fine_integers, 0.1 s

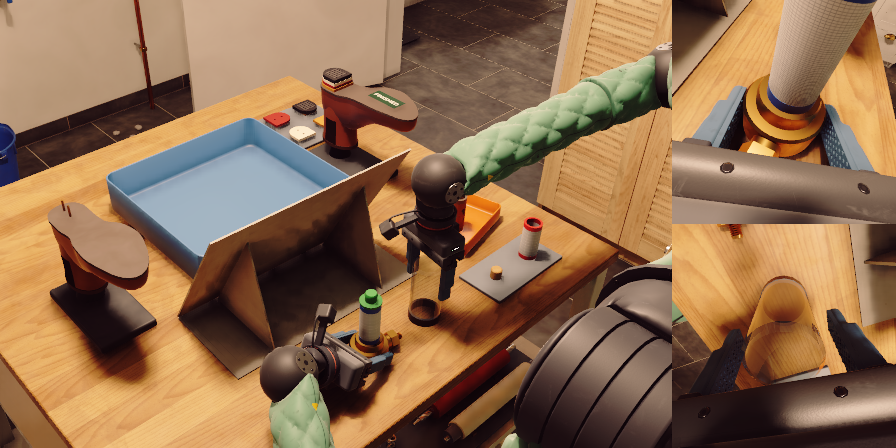R 577 -145 87, 0 0 -100, 99 -16 0, 76. L 575 3 21, 8 -90 -42, -100 -9 0, 68. Camera -67 692 993, 58 -55 -60, -69 -73 1
57663,-14472,8663,-23950,-20291,-49,7621,57541,325,2107,15978,-14632,10237,6761

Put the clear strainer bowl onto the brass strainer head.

57678,-14477,8707,-23980,-20318,-54,3621,57526,264,1989,15994,-14674,10225,5769
